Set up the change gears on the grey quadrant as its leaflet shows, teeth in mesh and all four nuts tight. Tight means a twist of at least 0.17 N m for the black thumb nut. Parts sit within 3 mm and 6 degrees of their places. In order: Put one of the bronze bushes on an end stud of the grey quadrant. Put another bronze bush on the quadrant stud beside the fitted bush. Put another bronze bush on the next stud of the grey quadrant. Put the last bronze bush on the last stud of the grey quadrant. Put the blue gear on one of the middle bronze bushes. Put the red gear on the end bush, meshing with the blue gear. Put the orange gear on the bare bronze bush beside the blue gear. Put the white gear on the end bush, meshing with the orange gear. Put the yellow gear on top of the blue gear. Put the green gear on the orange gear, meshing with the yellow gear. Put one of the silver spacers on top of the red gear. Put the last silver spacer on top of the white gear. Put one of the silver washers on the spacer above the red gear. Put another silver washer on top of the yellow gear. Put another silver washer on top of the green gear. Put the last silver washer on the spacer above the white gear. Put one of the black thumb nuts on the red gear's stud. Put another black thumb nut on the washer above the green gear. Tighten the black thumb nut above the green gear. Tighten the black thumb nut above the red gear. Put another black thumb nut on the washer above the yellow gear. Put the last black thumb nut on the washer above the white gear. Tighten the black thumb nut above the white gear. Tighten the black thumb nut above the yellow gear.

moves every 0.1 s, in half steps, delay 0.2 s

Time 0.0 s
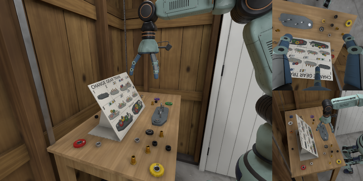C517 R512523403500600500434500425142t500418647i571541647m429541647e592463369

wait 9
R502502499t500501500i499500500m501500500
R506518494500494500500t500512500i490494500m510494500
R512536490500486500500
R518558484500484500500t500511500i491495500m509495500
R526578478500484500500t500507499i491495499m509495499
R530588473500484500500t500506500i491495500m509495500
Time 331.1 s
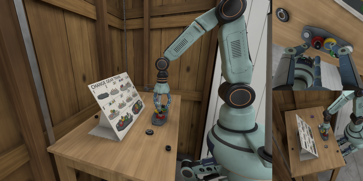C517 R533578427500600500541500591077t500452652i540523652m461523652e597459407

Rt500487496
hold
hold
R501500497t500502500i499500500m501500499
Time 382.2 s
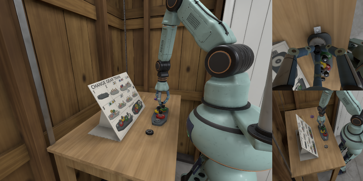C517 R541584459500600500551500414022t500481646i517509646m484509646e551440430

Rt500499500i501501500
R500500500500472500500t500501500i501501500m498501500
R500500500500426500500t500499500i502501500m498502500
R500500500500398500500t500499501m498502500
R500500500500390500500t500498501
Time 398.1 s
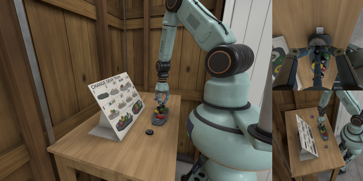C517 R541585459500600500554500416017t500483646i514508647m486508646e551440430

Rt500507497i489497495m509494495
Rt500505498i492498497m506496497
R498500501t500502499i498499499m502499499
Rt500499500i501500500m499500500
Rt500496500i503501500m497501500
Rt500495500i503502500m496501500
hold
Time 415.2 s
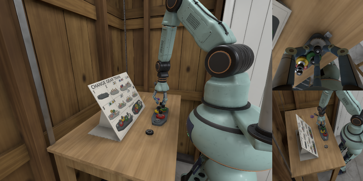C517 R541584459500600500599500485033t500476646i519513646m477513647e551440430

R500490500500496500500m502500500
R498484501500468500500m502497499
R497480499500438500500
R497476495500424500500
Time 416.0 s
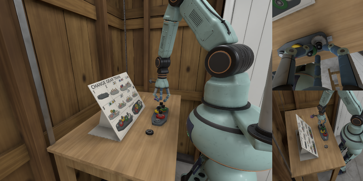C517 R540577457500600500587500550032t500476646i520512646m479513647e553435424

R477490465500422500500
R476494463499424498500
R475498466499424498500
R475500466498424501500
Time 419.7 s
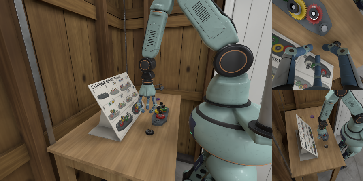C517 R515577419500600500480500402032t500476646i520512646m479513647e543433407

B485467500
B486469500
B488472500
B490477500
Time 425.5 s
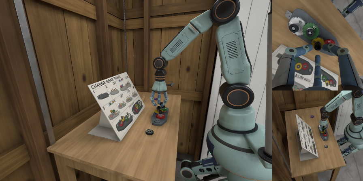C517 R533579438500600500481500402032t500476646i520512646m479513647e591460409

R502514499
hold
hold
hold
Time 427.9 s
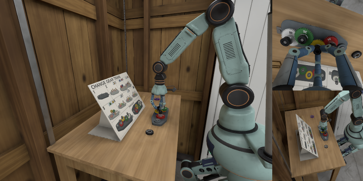C517 R532584438500600500436500424018t500482647i514508646m486509647e589461410

R499502498500606500500
R499500498500606500500
R500500500499606498500i487493493
R500500500500606500500
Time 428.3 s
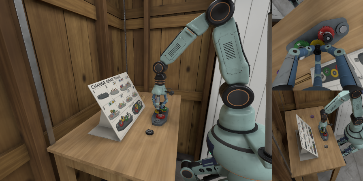C517 R532584438500600500400500502017t500483647i513508646m486509647e589461410

R499502498500606500500
R499502498500606500500
R500500500500606500500
R500500500500606500500
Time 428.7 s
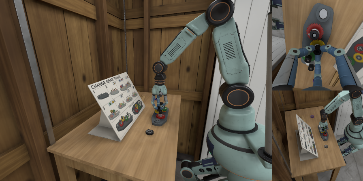C517 R532584438500600500425500566017t500483646i513508646m486509647e589461410

R501502497498606501500
R501502497500606500500
R500500500500606500500i488493494m514491492
R499502498500606500500
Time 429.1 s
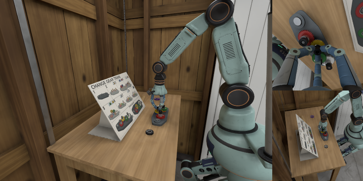C517 R532584438500600500494500600017t500484646i513509646m486510647e589461410

R501502497500606500500
R500502500500606500500
R500502500500606500500
R499502498500606500500i486493493
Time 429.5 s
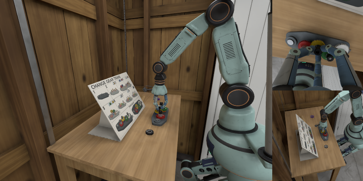C517 R532584438500600500574500568017t500484646i514509647m487510646e589461410

R501502497500606500500
R501502497499600498500i487494493m514490492
R499502498499562498500
R499502498500522500500
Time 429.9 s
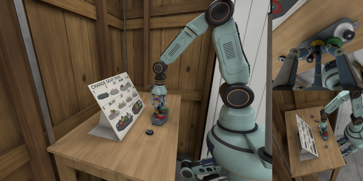C517 R532584438500600500600500495017t500484646i515509647m487510646e589461410

hold
hold
Rt500508496i489496495m510493494
Rt500503499i496499499m503497499
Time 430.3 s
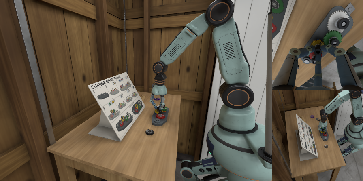C517 R532584438500600500597500477018t500484646i515509646m487510646e589461410

R502500499t500499500i501500500m499500500
Rt500497500i503501500m497501500
Rt500496500i504502500m496502500
R500502500
Rt500498500i501501500
Rt500498500m498500500
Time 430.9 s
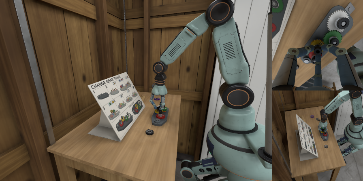C517 R533584438500600500597500477026t500480647i519511647m484512647e589461410

R500500500500492500500
R500500500500454500500m498499500
R500500500500414500500
R500500500500394500500
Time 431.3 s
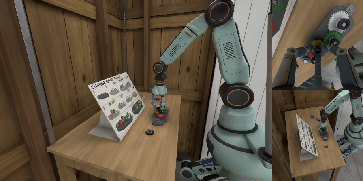C517 R533584438500600500600500491028t500478647i519511647m482512647e589461410

R500500500500390500500
R500500500500388500500
R500500500500388500500
R500500500500388500500
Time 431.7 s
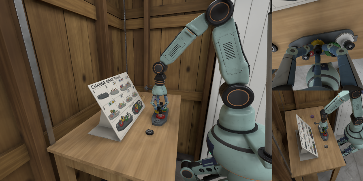C517 R533584438500600500575500566028t500478647i519511647m481511647e589461410

R500498500498388501500
R500498500498390501500
R498500501501390502500
R500500500501390502500
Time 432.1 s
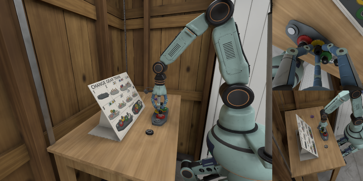C517 R533584438500600500512500599029t500478647i519511647m481511647e589461410

R500500500500390500500
R500500500500390500500
R500500500500388500500
R500500500500388500500
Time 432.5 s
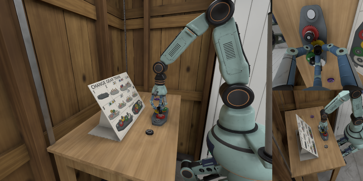C517 R533584438500600500435500576029t500478647i519511647m481511647e589461410

R500500500500388500500
R500500500500388500500
R500500500500390500500
R500500500500390500500
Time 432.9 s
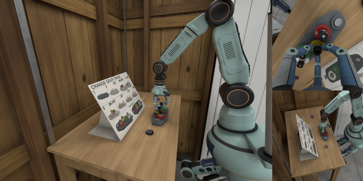C517 R533584438500600500400500492029t500478647i519511647m481511647e589461410

R500500500500390500500
R500500500501388502500
R500500500501388502500
R500500500500390500500
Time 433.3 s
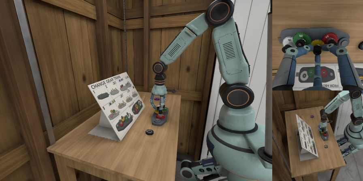C517 R533584438500600499431500428029t500478647i519511647m481511647e589461410

R500500500500390500500
R500500500500388500500
R500500500501388502500
R500500500501388502500
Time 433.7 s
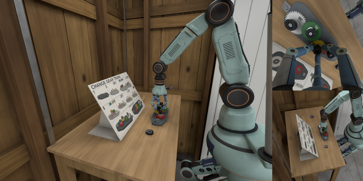C517 R533584438500600499517499401029t500478647i519511647m481511647e589461410

R500500500500398500500
R500500500500436500500
R500500500500476500500
hold
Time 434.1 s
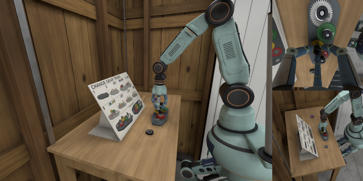C517 R532584438500600500576500435029t500478647i519511647m481511647e589461410

hold
Rt500505500i495497500m504497500
hold
Rt500505500m504497500
Rt500501500i499500500m505497500
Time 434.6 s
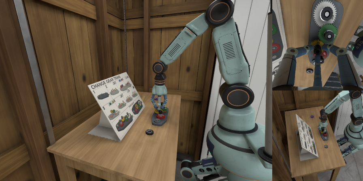C517 R533584438500600500577500436027t500479647i518511647m481511647e589461410

R500500500500508500500m505497500
R500500500500544500500t500502499i498499499m501499499
R500500500500582500500t500506498i492495497m505497497
R500500500500600500500t500510496i488493494m509494494
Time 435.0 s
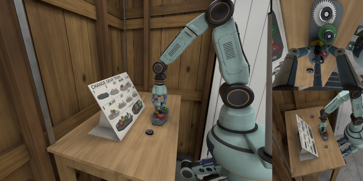C517 R533584438500600500575500434020t500481647i516509647m485508647e589461410

R500500500500604500500t500511495i486492493m511493493
R500500500500604500500t500512495i486492493m513492493
R500500500499604498500i485492492m513492493
R500500500499604498500t500512495i486492492
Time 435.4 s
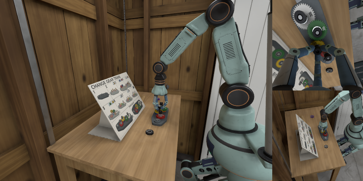C517 R532584438500600500508500400018t500483647i515508647m486508646e589461410

R500500500500602500500
R500500500500606500500
R500500500500604500500
R500500500499604498500
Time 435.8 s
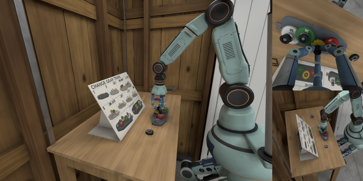C517 R532584438500600500435500424017t500483647i514508647m486508646e589461410

R501500497500604500500
R501500497500602500500
R501500497500604500500
R500500500500604500500
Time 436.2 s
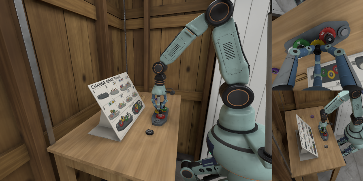C517 R532584438500600500400500491017t500483647i514508646m486508646e589461410

R499498498500604500500
R499500498498604501500
R499500498498604501500
R499498498500604500500
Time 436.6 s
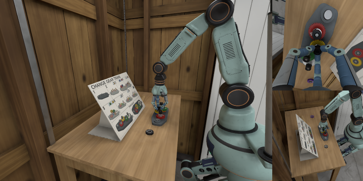C517 R533584438500600500417500556017t500483647i514509646m485508647e589461410

R499500498500604500500
R499500498500604500500
R499500498500604500500
R499500498500604500500
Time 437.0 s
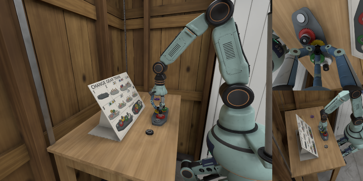C517 R533584438500600500490500599017t500484647i514509646m486508647e589461410

R499500498500606500500
R500500500500604500500t500510495i487490493m514490492
R500500500500604500500
R499500498500604500500
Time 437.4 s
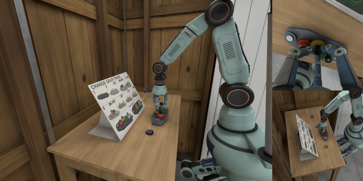C517 R533584438500600500562500578017t500484647i514509647m486509647e589461410

R499500498500604500500
R500500500500604500500
R500500500500598500500
R499500498500562500500
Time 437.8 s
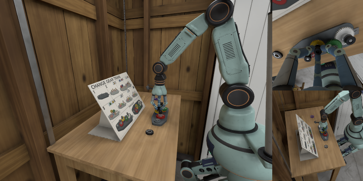C517 R533584438500600500598500521017t500484647i515508647m486508647e589461410

hold
Ri485492492m512491492
R498500501500500500500
Rt500509496i489494494m509493494
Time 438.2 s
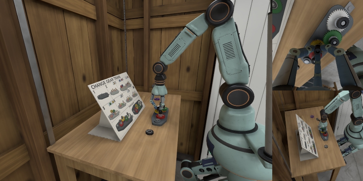C517 R533584438500600500597500475017t500483647i515508647m487508646e589461410

Rt500503499i496498499m503498499
Rt500499500i501500500m499500500
Rt500496500i503501500m498501500
R500500500t500495500i505502500m496502500
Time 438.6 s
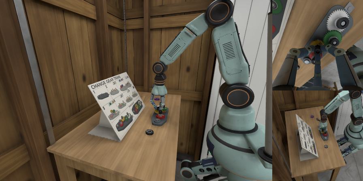C517 R532584438500600500597500475019t500483647i516509647m485509647e589461410

Rt500495500m495502500
Rt500497500i503502500m496502500
Rt500499500i501501500m498501500
R500500500500492500500i500500499
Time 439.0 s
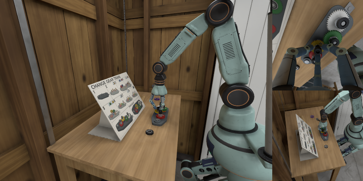C517 R532584438500600500597500475028t500478647i520511647m482511647e589461410

R500500500500454500500i499500499
R500500500500412500500
R500500500500392500500
R500500500500390500500
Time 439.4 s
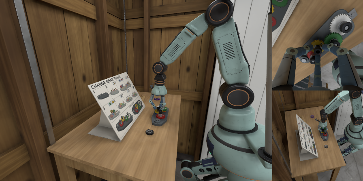C517 R532584438500600500600500498029t500477647i520511646m481511647e589461410

R500500500500390500500
R500500500498388501500
R500500500498388501500
R500500500501388502500
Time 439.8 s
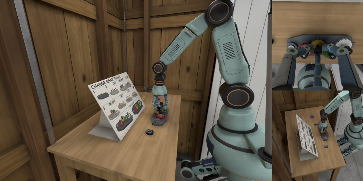C517 R532584438500600500561500579029t500477647i519511646m481511647e588461410

R500500500501390502500
R500500500500390500500
R500500500500388500500
R500500500500388500500
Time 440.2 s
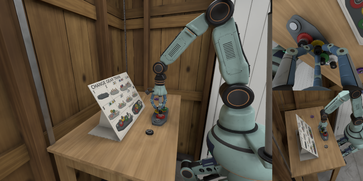C517 R532584438500600500482500598029t500477647i519511646m481511647e589461410

R500500500500390500500
R500500500500390500500
R500500500500388500500
R500500500500390500500
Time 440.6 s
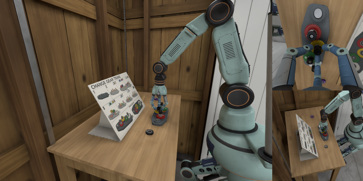C517 R532584438500600500415500553029t500477647i519511646m481511647e589461410

R500500500500388500500
R500500500500390500500
R500500500500388500500
R500500500500388500500
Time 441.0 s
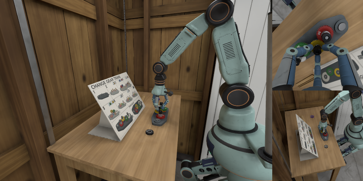C517 R533584438500600500404500473029t500477647i519511646m481511647e589461410

R500500500500390500500
R500500500501388502500
R500500500501388502500
R500500500500390500500
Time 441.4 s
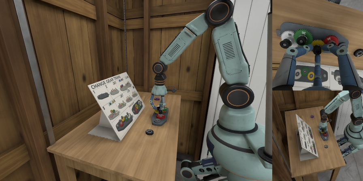C517 R532584438500600500456500410029t500477647i519511646m481511647e589461410

R500500500500388500500
R500500500500388500500
R500500500501388502500
R500500500501396502500
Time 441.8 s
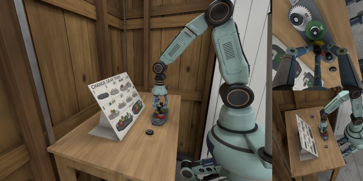C517 R533584438500600499537499407029t500477647i519511646m481511647e589461410

R500500500500436500500
R500500500500478500500
R500500500500496500500
hold
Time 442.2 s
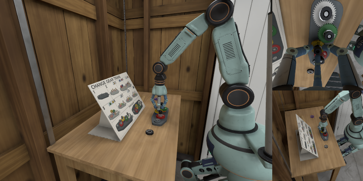C517 R532584438500600500576500435029t500477647i519511646m481511647e589461410

hold
Rt500506500i497498501m505497500
hold
Rt500506500i496498500
Rt500506500i495497500m505497500
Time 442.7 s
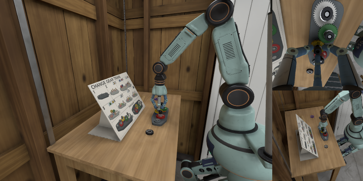C517 R532584438500600500577500436023t500481647i518510647m483510647e589461410

Rt500500499i495497500m505497500
Rt500503498i496498498m504498498
Rt500508496i491495495m508495495
Rt500513495i487492492m513493492
R500500500500508500500t500513495i486492492m514492492
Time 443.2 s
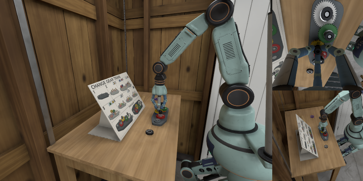C517 R533584438500600500577500436019t500482647i515509647m486508647e589461410

R500500500500546500500
R500500500500588500500m513492492
R502500499500608500500
R502500499500610500500
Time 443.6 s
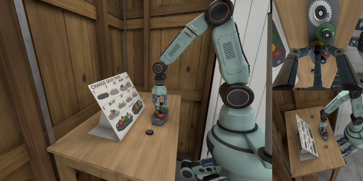C517 R532584438500600500551500414017t500484647i515509647m486508646e589461410

R502500499499612498500
R502500499499612498500
R501500497499612498500
R501498497500610500500
